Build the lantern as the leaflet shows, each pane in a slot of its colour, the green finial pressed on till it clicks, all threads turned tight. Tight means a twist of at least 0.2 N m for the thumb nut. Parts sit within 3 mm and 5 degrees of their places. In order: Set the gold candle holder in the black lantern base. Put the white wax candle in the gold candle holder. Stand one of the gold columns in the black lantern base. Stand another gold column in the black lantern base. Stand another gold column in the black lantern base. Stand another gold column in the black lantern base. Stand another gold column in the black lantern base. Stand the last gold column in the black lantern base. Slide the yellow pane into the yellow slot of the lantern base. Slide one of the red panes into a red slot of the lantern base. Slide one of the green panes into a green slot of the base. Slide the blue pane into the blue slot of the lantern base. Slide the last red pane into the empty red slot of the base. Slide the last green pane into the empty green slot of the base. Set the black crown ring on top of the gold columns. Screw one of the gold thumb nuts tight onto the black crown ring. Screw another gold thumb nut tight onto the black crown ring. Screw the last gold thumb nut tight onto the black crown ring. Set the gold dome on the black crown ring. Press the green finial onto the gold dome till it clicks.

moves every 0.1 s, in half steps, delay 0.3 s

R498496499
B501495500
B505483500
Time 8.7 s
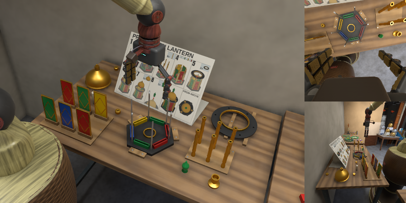C540 R505657450500600500581500442132e428530408

B510468500
B513457500
R510502493 B514454500
B513458500
B509469500
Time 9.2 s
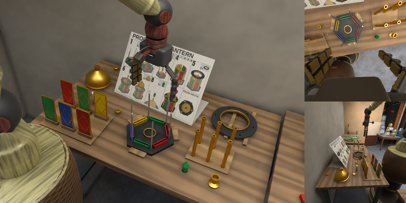C540 R514656447501600500581499442132e436530405

B504485500
hold
hold
hold
hold
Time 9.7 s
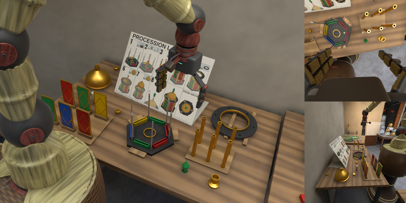C540 R531657441500600500581500442132e453530399

hold
hold
hold
hold
hold
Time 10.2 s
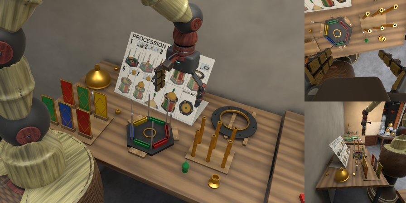C540 R531657441500600500581500442132e454530399

R516508485500500500460
R534522469500500500460
R551546455500500500460
R562566447
R564578441
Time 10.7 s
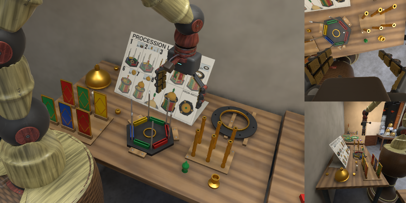C540 R533658439500600500581500442132e455531399

R563580443499500497460
R561578444499500497460
R558580445499500497460
R557582447499500497460
R556586451499500497460
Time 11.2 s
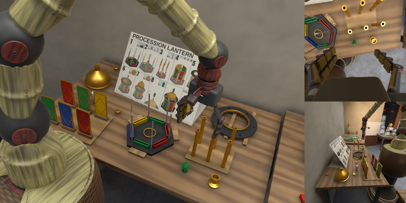C540 R550678425499600500581501442109e473539400

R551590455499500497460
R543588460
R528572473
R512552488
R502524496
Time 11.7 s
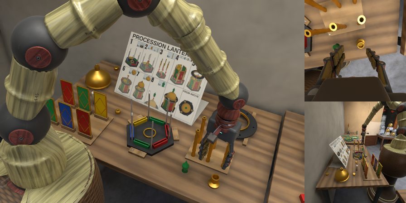C540 R566702412499600500581501441063e495554398

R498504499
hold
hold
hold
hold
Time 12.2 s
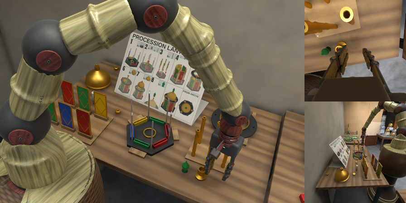C540 R569712409500600500581500442046e503562398

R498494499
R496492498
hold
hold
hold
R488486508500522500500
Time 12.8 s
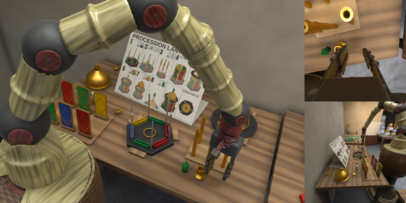C540 R569711409500600500581500442046e502562398

R478476514500544500500
R471478520500558500500
R468490523500564500500
R468498523500566500500
R468504523500566500500
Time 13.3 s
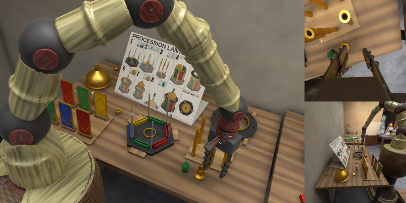C540 R567709411500600500571500429046e500559398

R471512520500558500500
R475514515500546500500
R483510508500526500500
hold
hold
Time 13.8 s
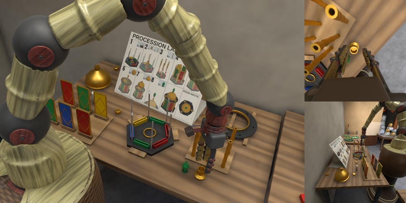C540 R558710417500600500514500401046e497558402

hold
R497518501
R497538501
R497540501502498501500
R498528499
R496512498501500498500
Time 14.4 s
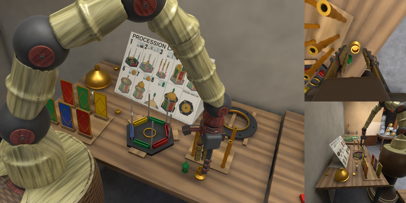C540 R557713418500600500507500400046e498559403

hold
hold
R498496499500500500474
hold
hold
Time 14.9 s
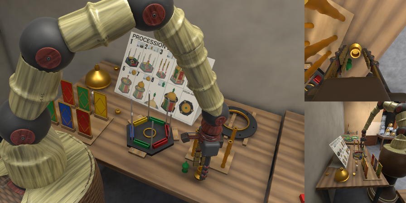C540 R557720418500600500508500400046e501564404

hold
hold
hold
hold
hold
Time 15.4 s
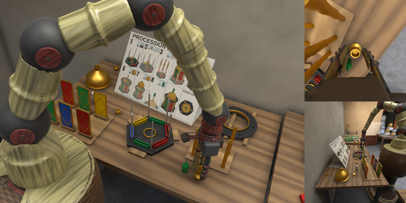C540 R557720418500600500508500400044e501564403

hold
hold
hold
hold
R497474501
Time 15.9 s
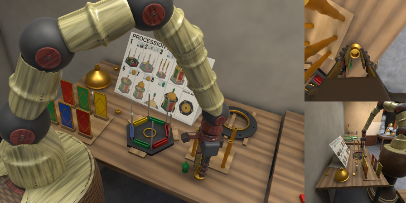C540 R557720418500600500508500400026e501564403

R495446502
R490414508
R479394517
R468386531
R456390544
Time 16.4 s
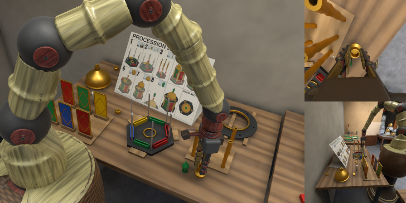C540 R557717418500600500508500400026e498560403

R443402557
R433414568
R424428575
R419440580
R415454584
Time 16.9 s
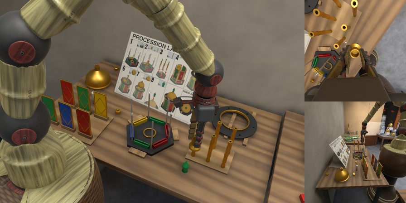C540 R547687428501600500508500400026e478543403

R413472588
R414504586
R419538580
R434574562
R451600544
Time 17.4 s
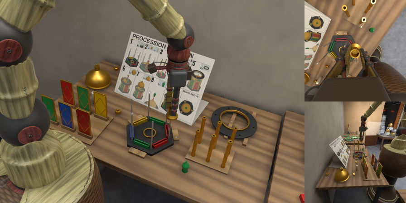C540 R526673450501600500508500400026e460535407

R469616525502502501500
R483616514
R491594505
R494566499
R495534496
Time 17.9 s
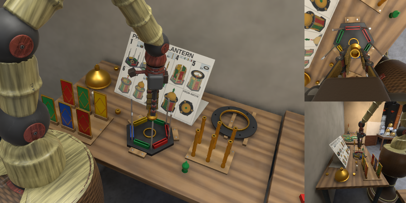C540 R512691466500600499508499400026e464543421

hold
R498496499500500500500
hold
R500500500
R501504498
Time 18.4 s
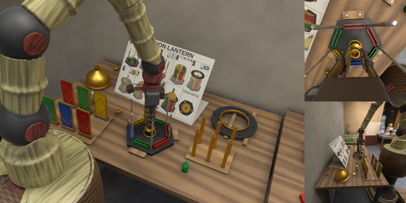C540 R510710467500600500507500400026e471552428

R501506498
R499508497502500501500
R499508497
R499508497
R498508499
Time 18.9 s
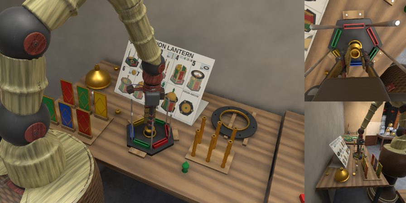C540 R510711467500600500507500400026e472553429

R498508499
R501508498
R501508498
R499508497
R498508499
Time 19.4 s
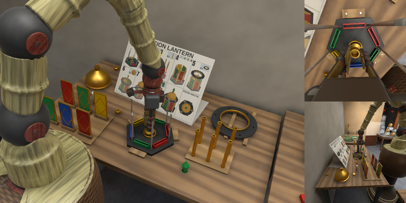C540 R510715467499600500507500400026e473555430

R498504499
R499496497
hold
hold
hold
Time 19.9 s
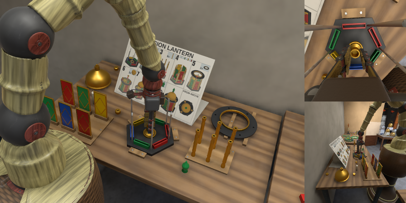C540 R510717467500600501507501400026e474556431

hold
hold
R498498499500500500518
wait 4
R501496498
hold
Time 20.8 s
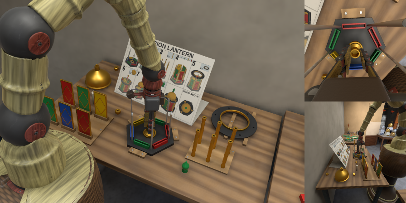C540 R510717467500600500507500400027e474556431

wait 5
R499498497
hold
hold
R499468497
R499436497500500500492
R495406502
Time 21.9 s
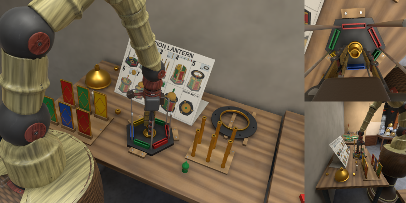C540 R510717467500600500507500400044e474556431

R488390508
R476386520
R460394530
R440414545
R422436559
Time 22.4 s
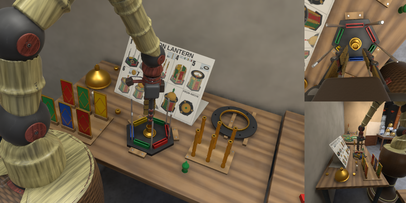C540 R509699468500600501507501400043e465545423

R412464567
R408488572
R406508571
R404520570
R405530569
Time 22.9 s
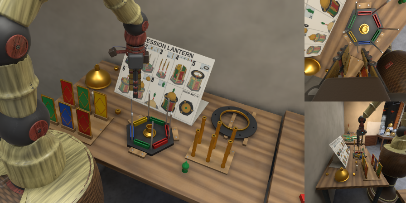C540 R492679481500600500507500400036e450537419

R407534568
R410540567
R413548566502500501500
R418560559
R429566549
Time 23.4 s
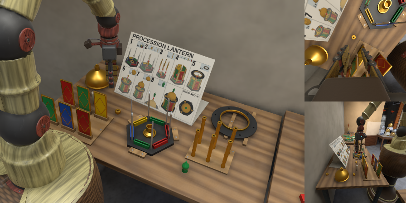C540 R467685501500600499507499400036e443541432

R455562532
R476550513
R492528503
hold
hold
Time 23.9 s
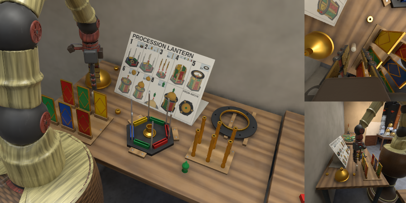C540 R448699516501600499507499400036e437552449

hold
R496514500
R494530499
R496538498
R499536497
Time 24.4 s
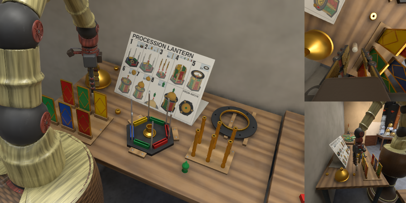C540 R446705517500600500507500400036e437554451

R502528496
R502520496
R501508498
R499500497
hold
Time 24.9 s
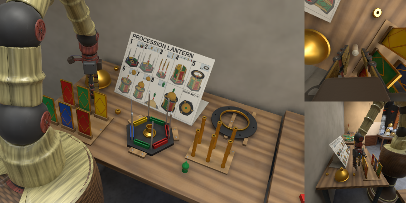C540 R445714517500600500507500400036e437560457

R500496496501500498478
hold
hold
hold
hold
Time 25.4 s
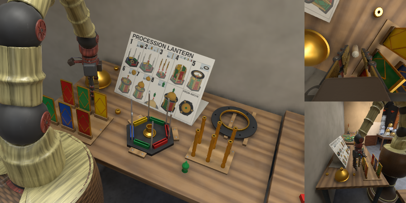C540 R445716517500600500507500400036e437561457

hold
hold
hold
R501496498
hold
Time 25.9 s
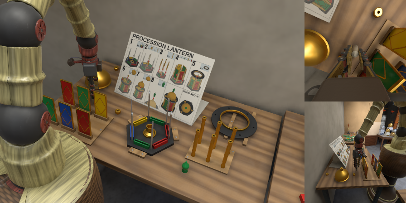C540 R445716517501600500507500400018e437561457

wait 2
R501476498
R502452496
R509424491
R516408483
R532398473499500502500
R546402462
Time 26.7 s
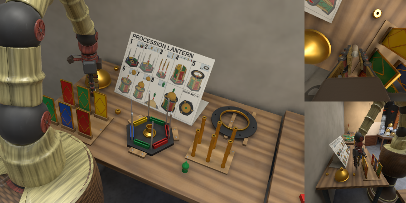C540 R446713517501600501507501400018e436558454

R561412453
R572424445
R579434439
R583444435
R586456432
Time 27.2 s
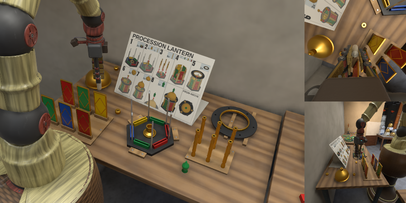C540 R456687509500600501507501400018e439543436

R589462431
R592472428
R592480428
R593498426
R590514429
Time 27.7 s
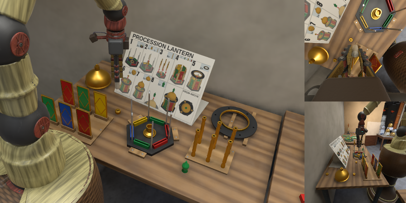C540 R478673492499600501507501400018e444535420

R582542436
R570568444
R550590459
R530598474
R514582484
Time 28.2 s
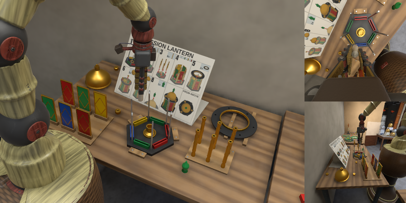C540 R502675473499600501507501400018e452535414

R505558494
R500528496
hold
hold
hold
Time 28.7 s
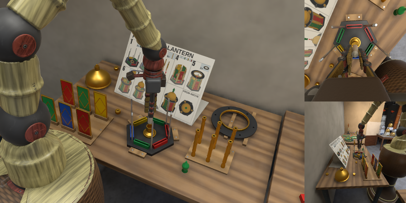C540 R510697467500600500507500400018e465545422

R500500500
R498504499
R496506498502500501500
R497508497
R499508497
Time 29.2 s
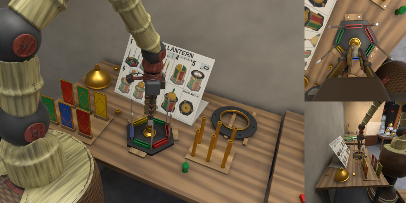C540 R510698467500600500507500400018e465545423

R501506498
R501506498
R499508497
R499508497
R499508497
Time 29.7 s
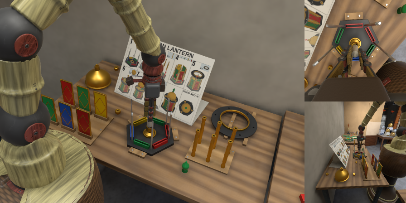C540 R509701467500600501507501400018e466547424

R499508497
R499508497
R498508499
R498508499
R499510497
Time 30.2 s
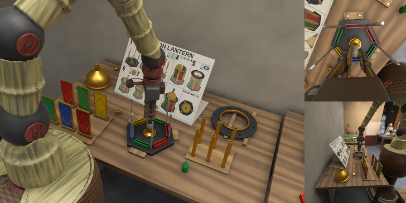C540 R510704467500600501507501400018e468548425

R499508497
R499498497
hold
hold
hold
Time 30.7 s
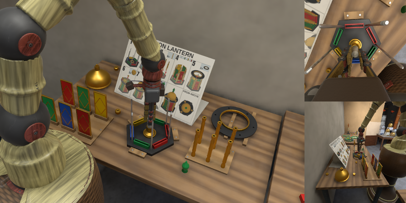C540 R510706467500600501507501400018e469550426

hold
hold
R499498497500500500516
hold
hold
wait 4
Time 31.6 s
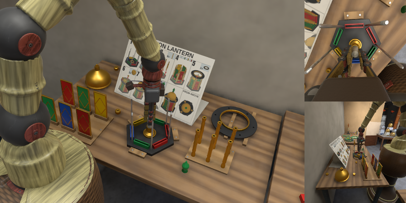C540 R510706467500600501507501400018e469550426

hold
hold
hold
R499470497
R501440498
R507412494
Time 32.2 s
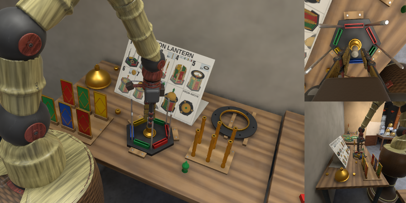C540 R510707467500600501507501400034e469550426

R517398488
R538402475
R561418462
R584446451
R596472445
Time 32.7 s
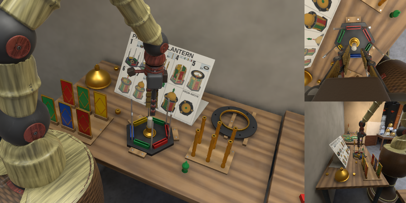C540 R512687465501600502507502400034e462541418

R600494440
R598506439
R596514440
R589522446
R564528461
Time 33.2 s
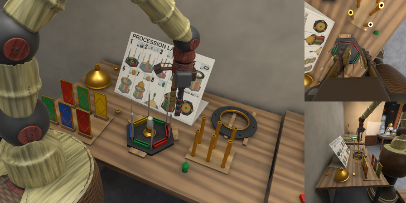C540 R535678452499600502507502400034e467539410

R535530476
R513518491
R502504496
hold
R496498498
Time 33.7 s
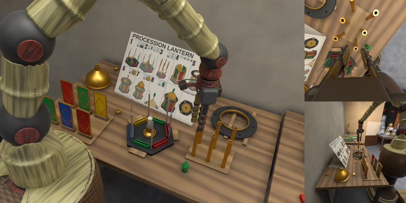C540 R553685441499600501507501400034e481546408

hold
hold
hold
R497496501
hold
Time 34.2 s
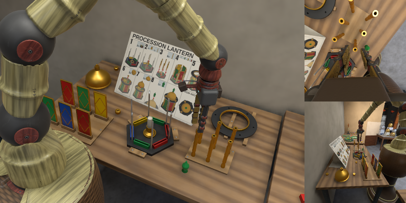C540 R553685441500600501507501400034e481546409

R496496500
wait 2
R498518499498500499500
R498542499
R496554500
R497552501
